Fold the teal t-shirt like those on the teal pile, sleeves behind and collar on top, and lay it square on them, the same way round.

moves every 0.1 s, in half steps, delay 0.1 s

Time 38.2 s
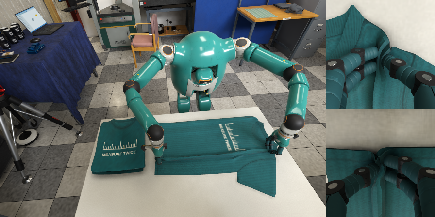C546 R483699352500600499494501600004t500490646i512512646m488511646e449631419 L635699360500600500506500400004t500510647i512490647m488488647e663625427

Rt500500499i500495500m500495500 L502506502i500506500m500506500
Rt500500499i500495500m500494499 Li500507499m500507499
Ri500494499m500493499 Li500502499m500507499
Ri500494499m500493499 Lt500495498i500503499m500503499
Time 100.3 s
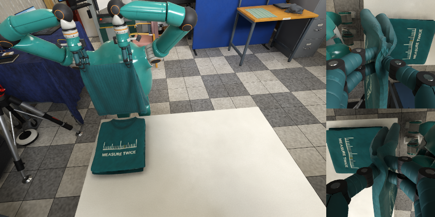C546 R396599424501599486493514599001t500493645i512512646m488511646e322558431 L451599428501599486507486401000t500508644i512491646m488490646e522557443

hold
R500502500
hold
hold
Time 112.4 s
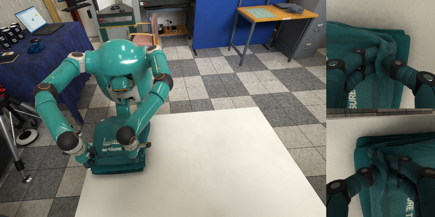C546 R402678342499598518494482598001t500493645i512512646m488511646e359610391 L457678346498598518506518402000t500508643i512491646m488490646e492611400

R503508484506498501500 L503506486506498499500
R503508488506500501500 L501506488506500501500
R501506490506500501500 L501506490506500501500
R501506494 L501508494504500500500
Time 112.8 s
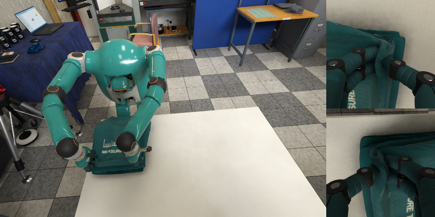C546 R403680339498597523493477597001t500493645i512512646m488511646e369616391 L457680342498597523507523403000t500508643i512491646m488490646e481617399

R500506496 L501506494
hold
hold
L502502500
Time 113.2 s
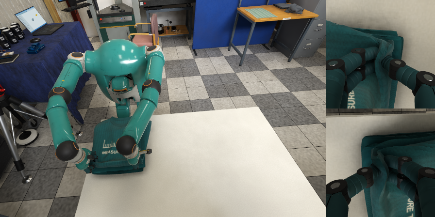C546 R403680338498597524493476597001t500493645i512512646m488511646e371617391 L457680342498597524506524403000t500508643i512491646m488490646e478618399

hold
hold
hold
hold
R500502498t500525484i500480490m500481491 L500500498t500479487i500518491m500518491
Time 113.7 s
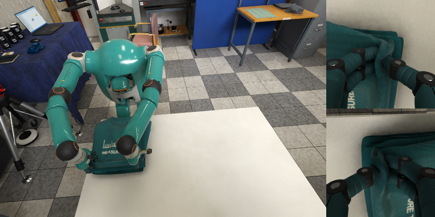C546 R403680338498597524493476597001t500493645i512512646m488511646e371617391 L458681342498597524507524403000t500508643i512491646m488490646e479618399

R500502496t500505494i500496496m500497497 Lt500497496i500502497m500502497
Rt500482500i500514500m500515500 L500502496t500518501i500483500m500484500
R500500498t500473501i500520501m500521501 Lt500526502i500477501m500477501
R500498496t500473501i500522501m500522501 L498500498498500500500t500527502i500477501m500477501
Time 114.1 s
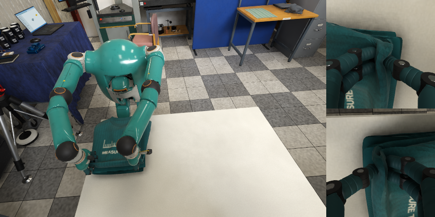C546 R403681337498597524493476597027t500478645i512522646m488522646e372617391 L458681341498597524507524403027t500522644i512478646m488478646e477619399

R500498496498500500500t500486501i500512501m500512501 L500498496496500500500t500514501i500488500m500488500
R502498496496500500500t500496500i500504500m500504500 L500498496496500500500t500504500i500496500m500496500
R500500496494500499500t500501500 L500498496496500500500t500499500
R500498496494500499500 L500498496496500500500
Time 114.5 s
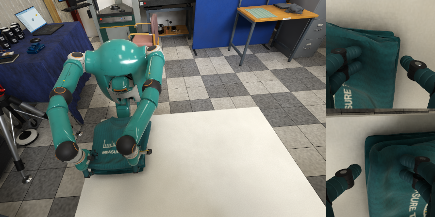C546 R403680337498598522493478597052t500465645i512534647m488534647e372617391 L458681340498598522507522403052t500536645i512466646m488467646e479618399

R500498496496500500500 L500498496494500499500
R500498496496500500500 L498498496
R500498496496500500500 L501496494496500500500
R498496496494500499500 L498498496496500500500
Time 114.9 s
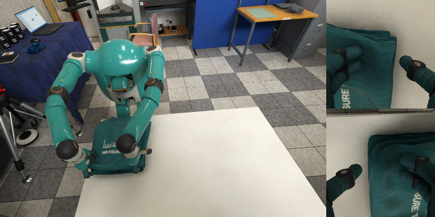C546 R403680336499598518493482598051t500466645i512534647m488533646e369615391 L458680339499598518507518402051t500535645i512466647m488467646e481616399

R500496496494500499500 L500498496494500499500
R500498496496500500500 L500498496494500499500
R500498496496500500500 L502496496
L500498498498500500500
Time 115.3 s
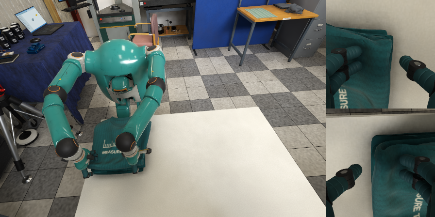C546 R403680335499599515493485599051t500466645i512534647m488533646e367614391 L458680338499599514507514401051t500535645i512467647m488467646e484615399

hold
hold
hold
R502488500498500500500t500491500i500508500m500509500 L502488500498500500500t500509500i500491500m500491500
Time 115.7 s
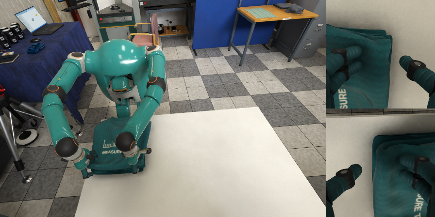C546 R403679335499599514493486599051t500466645i512534647m488533646e366614391 L458679338499599514507514401051t500535645i512467647m488467646e484614399

R500474500496500500500t500483500i500517500m500517500 L500474500496500500500t500517500i500483500m500483500
R500458502494500499500t500476500i500524500m500524500 L500458502494500499500t500524500i500476500m500476500
R499450508492500499500t500476501i500526500m500526500 L499452508492500499500t500525500i500476500m500476500
R499440514490500499500t500475500i500524500m500525500 L499440514490500501500t500524500i500475499m500475499
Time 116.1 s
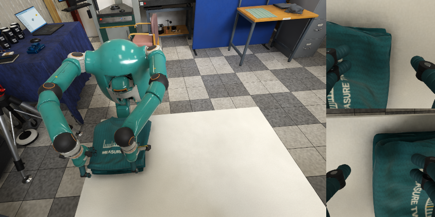C546 R403671335499600509493491599099t500441646i512558648m488558647e361607391 L458671339500600509507509401099t500559646i512443647m488443647e490608400

R498438520492500499500t500484499i500516499 L500438522492500501500t500517500m500483500e543444516
R496452522t500492499 L502452524494500499500t500507500
R492470523498500500500 L504470524t500502500i500498500m500498500
R488480525 L506478525
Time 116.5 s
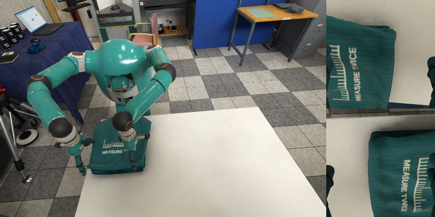C546 R402661340499600505493495600126t500425645i512573647m488574647e353599393 L458661344500600504507504400126t500575646i512426646m488426647e498599403

R488472527e467468513 L508472529
R487468533500500498500 L509470535500500500500
R487466537 L509468539
R485464537498500500500 L509464539
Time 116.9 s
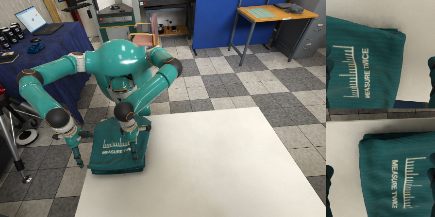C546 R399655347500600504493496600126t500425645i512573647m488574647e345593396 L460655351500600504507504400126t500575646i512426646m488426647e506593407

R483464539 L509462541500500500500
R483462541 L510462543498500500500
R482460543500500500500 L510460545
R482460543 L510460545
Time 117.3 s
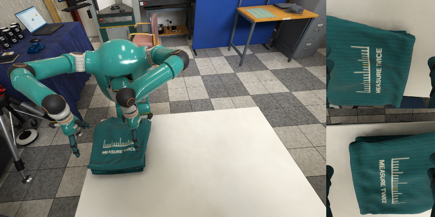C546 R396647355500600503493497600126t500425645i512573647m488574647e339588399 L462647359500600503507503400126t500575646i512426646m488426647e511589411

R482460543500500500500 L510460545500500500500
R482462543500500500500 L510460545
R482460543 L510460545498500500500
R485460541500500500500 L510462545
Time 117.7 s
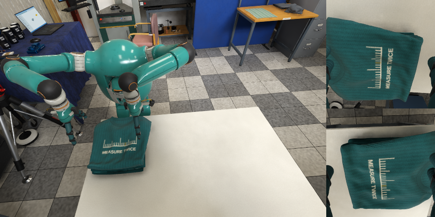C546 R392639364500600502493498600126t500425645i512573647m488574647e331583405 L464639369500600502507502400126t500575646i512426646m488426647e518583417

R485462539498500500500 L510462543
R485466537 L509464539500498500500
R485466537 L509466537e520478530
R485470533 L509470535500500500500
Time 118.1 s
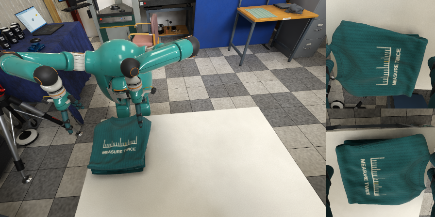C546 R388630374500600500493500600126t500425645i512573647m488574647e324578411 L466630380500600500508500400126t500575646i512426646m488426647e525578425

R488472529500500500500 L507472533
R490476527 L506476529
R492480521 L504480522500500500500
R495488512 L503488512
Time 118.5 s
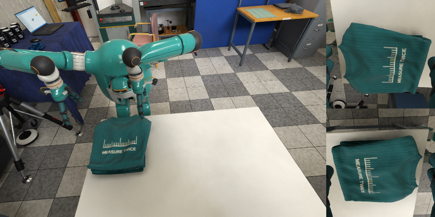C546 R386625380500600500493500600126t500425645i512573647m488574647e321576415 L468625386500600500507500400126t500575646i512426646m488426647e527576429

L502496504
hold
hold
R492526503t500504500i500496500m500496500e490504505 L512526503t500496500i500505500m500504500
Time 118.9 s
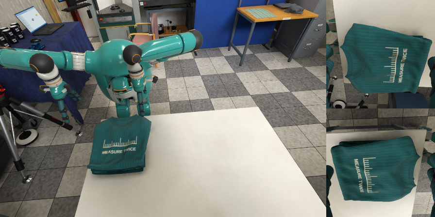C546 R386624380500600500493500600126t500425645i512573647m488574647e321576415 L468624386500600500507500400126t500575646i512426646m488426647e528575429

R482554504t500512500i500488500m500488500e479514506 L525554508t500488500i500513500m500512500
R480564504t500512500i500488500e473522506 L533564511i500512500m500512500
R479562506t500510500i500489500m500490499 L531562509t500490500i500511500m500511500
R479562506t500507499i500489499m500490499 L531564509t500493500i500511500m500511500
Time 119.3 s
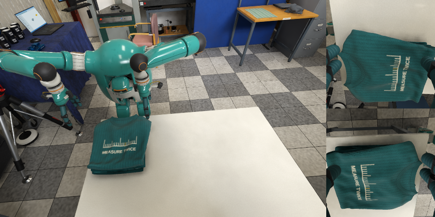C546 R382637381500600500493500600105t500438646i512560647m488561647e316580416 L474637388500600500507500400106t500563646i512440647m488439647e534580432

R479562506t500505500i500496500m500490500 L531562511t500494500i500505500m500504500
R480562504498500500500t500505500i500496500m500496500 L531562511t500494500i500504500m500504500
R482560504t500501501i500497500m500498500 L527560510t500497500i500501500m500500499
R486552505t500509501i500487500m500490500 L517550507t500497500i500508500m500508500
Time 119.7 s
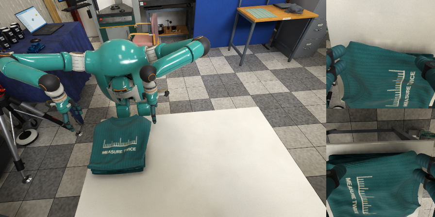C546 R377650382500600500493500600092t500444646i512553647m488553647e311586417 L481650390500600500508500400092t500556646i512446647m488446647e540586435

R494542503t500503500i500498500m500498500 L506542502t500500499i500502500m500502500
R498542502i500499500m500498500e501508494 L502544502t500498500i500502500m500503500e500508498
R498548502t500499499i500505500m500504500 L502548502t500485500i500510500m500511500
R498554502i500503500 L502554502t500498500i500498500m500499500
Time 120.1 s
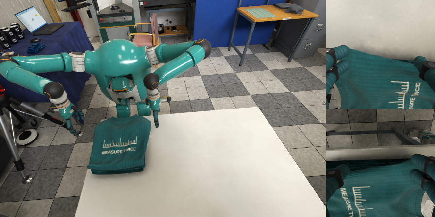C546 R376660383500600500493500600085t500447646i512549647m488549647e311589416 L482660391500600500508500400081t500551646i512452647m488452647e540589434

R498560502m500502500 L502558502i500496500
R498564504 L502562504
R496562504 L500562504
R496562502 L500562504
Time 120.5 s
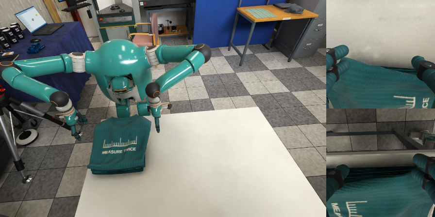C546 R376672383500600500493500600087t500447646i512551647m488551647e311593414 L482672391500600500508500400086t500552646i512449647m488449647e541593432

R498560502 L502560502
R498556502e507518489 L502558502
R498550502 L502552502
R498544502 L502544502
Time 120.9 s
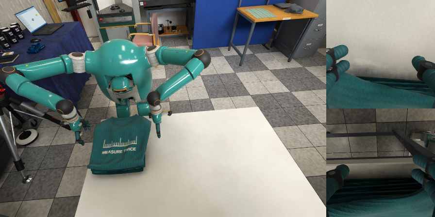C546 R375686383500600500493500600087t500447646i512551647m488551647e312599411 L482686392501600500508500400087t500553646i512449647m488448647e540600429

R498538504 L502536502
R498520502 L500520502500500502500
R500506500
hold
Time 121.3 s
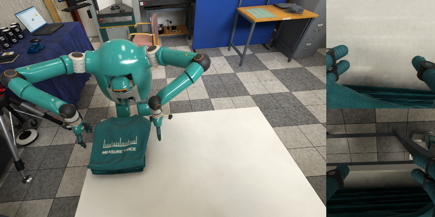C546 R375691384500600500493500600087t500447646i512551647m488551647e312602410 L483691392500600500508500400087t500553646i512449647m488448647e540603428

hold
R512500503 L486502501500504500500e489494489
R522502506 L472502502500508500500
R526502504 L466502499500510500500
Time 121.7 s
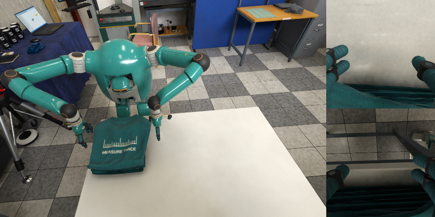C546 R377691384500600500493500600087t500447646i512551647m488551647e314602409 L480691392500600500505500400087t500553646i512449647m488448647e538602426

R524500504 L470502497500510500500
R522498502 L474500498500508500500
R518498502 L476500498
R516498501 L476500498500502500500
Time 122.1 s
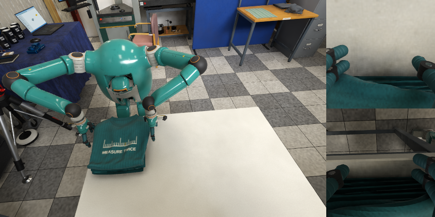C546 R382691385500600500493500600087t500447646i512551647m488551647e317602406 L474692392500600500499500400087t500553646i512449647m488448647e534603422

R514498501 L480498498
R512496501 L482496498
R512494501 L484496499
R512494501 L486494499
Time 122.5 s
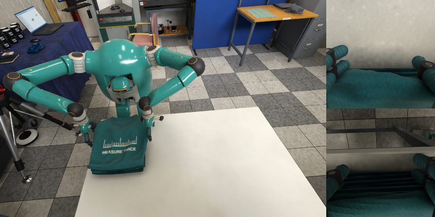C546 R385690385500600500493500600087t500447646i512551647m488551647e319602405 L469691392500600500499500400087t500553646i512449647m488448647e531603419

R510494499 L488492499
R508492499 L488490499
R508490501 L490488499
R510490501 L492488499
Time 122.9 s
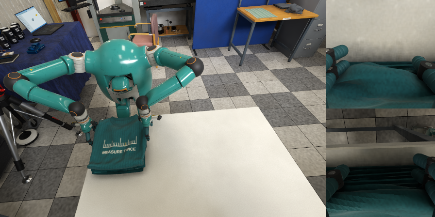C546 R387689385500600500493500600087t500447646i512551647m488551647e321602404 L467689391500600500499500400087t500553646i512449647m488448647e530602418

R510490501 L490488499
R510490501 L490490499
R512490501 L488490499
R514492501 L488492499
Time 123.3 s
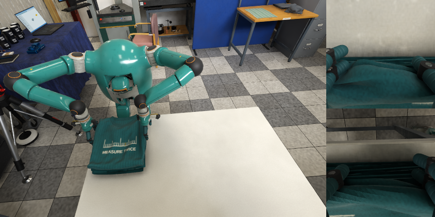C546 R388687385499600500492500600087t500447646i512551647m488552647e322601404 L466687391501600500498500400087t500553646i512449647m488448647e529601418

R516492501m500500499 L486494499m500501500
hold
L488498499m500503500
hold
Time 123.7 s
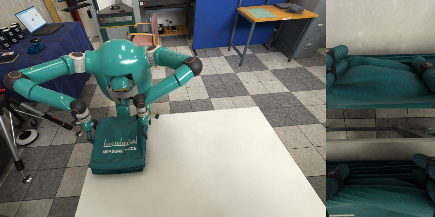C546 R389686386498600499491500600087t500448645i512551647m488552646e322601403 L465686391501600501497501400088t500552646i512449647m488446646e528601417

Rm500499500 Lm500504500
Lm500505500
hold
hold
Lm500505501
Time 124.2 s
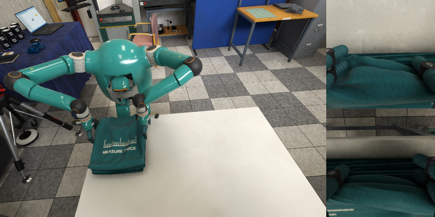C546 R389686386499600500491500600087t500447645i512551647m488552646e323600403 L464686391501600501497501400087t500552646i512449647m488447646e528601417

Rm500498501
R504500498500502498500
hold
hold
hold
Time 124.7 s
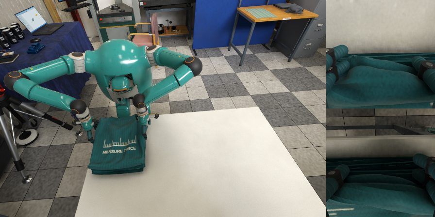C546 R390686386500600500491500600087t500448645i512551647m488552647e323600403 L464686391500600501498501400086t500552646i512449647m488450647e528601417

hold
R502502500
Rm500497501
Lm500502501
hold
Rm500497500 Lm500501501
Lm500501500
hold
hold
Lm500500499
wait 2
Rm500499500
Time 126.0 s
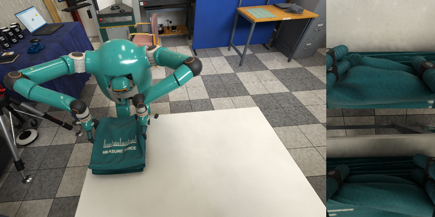C546 R390686386500600500492500600086t500447645i512551647m488551647e323601403 L464686391500600500499500400086t500553646i512449647m488449646e528601417

R498502500t500494500i500506500m500505500 L502500500t500506500i500494500m500494501
R492504499m500506500 L508502501m500492501
R486504499m500507500 L514502501m500492500
R484504499m500503500e489494507 L518504502m500494500
R482502498 L520504502m500498500e511494511
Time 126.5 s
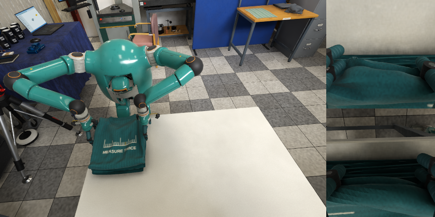C546 R388687385500600500492500600098t500442646i512557647m488557647e321600404 L466686391500600500499500400099t500558646i512443647m488441647e530601418

R478500498 L524502502500498500500m500501500
R474500498 L526500500500496500500
R470502497 L532502503500494500500m500502500
R468496497 L536498503
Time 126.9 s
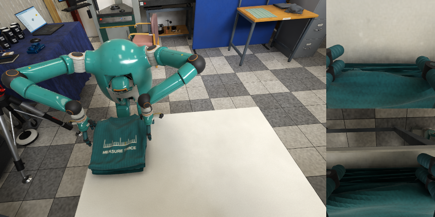C546 R382687385500600500492500600098t500442646i512557647m488557647e317600407 L472687392500600500501500400099t500558646i512443647m488442647e534600422

R468492497 L538492503500496500500
R470484497 L536484503500496500500
R474472498 L530472503500496500500
R478458498 L524460502500494498500
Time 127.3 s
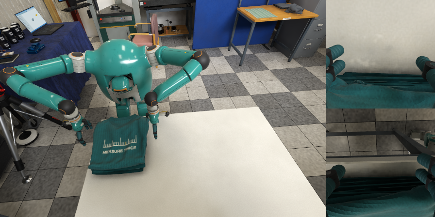C546 R376684385500600500492500600098t500442646i512557647m488557647e313599411 L479684392499600500504500400099t500558646i512443647m488442647e538599427

R484446497 L516446501500494498500
R492440497 L506438499500496500500
R502446498 L498446498
R508456499 L492454495
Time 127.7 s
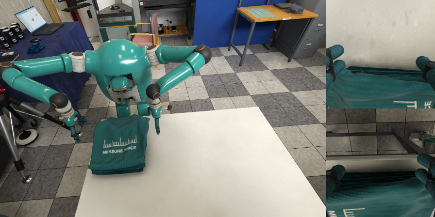C546 R374671384500600500492500600098t500442646i512557647m488557647e309593416 L482671392500600500507500400099t500558646i512443647m488442647e541594433

R510452495 L489452493e488474497
R512444495e510474501 L487446493
R514438495e512470503 L487438493e492484501
R516434495e512470503 L485434493e486478499
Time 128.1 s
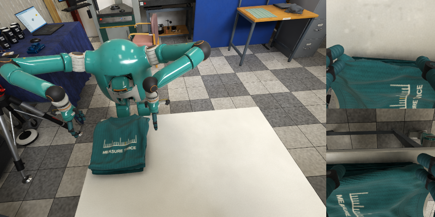C546 R376659383500600500492500600098t500442646i512557647m488557647e311588417 L479659391500600500507500400099t500558646i512443647m488442647e539589433

R516434495 L485434493
R517428493 L483428491
R514432495 L483432493
R514434495 L483436493
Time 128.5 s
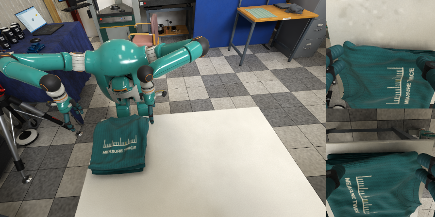C546 R380644382500600500492500600098t500442646i512557647m488557647e313583417 L475644390500600500507500400099t500558646i512443647m488442647e536583432

R514438495 L485438493
R512446495 L487444493500500498500
R510452495 L489454493
R508464497 L492464495
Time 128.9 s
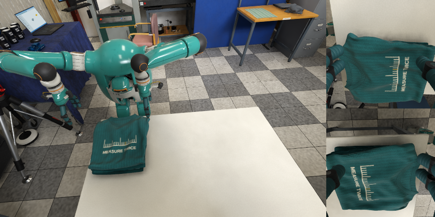C546 R382632381500600500492500600098t500442646i512557647m488557647e317579416 L472632388500600500507500400099t500558646i512443647m488442647e532579431

R504482498 L496480498
R502494500
hold
hold
hold
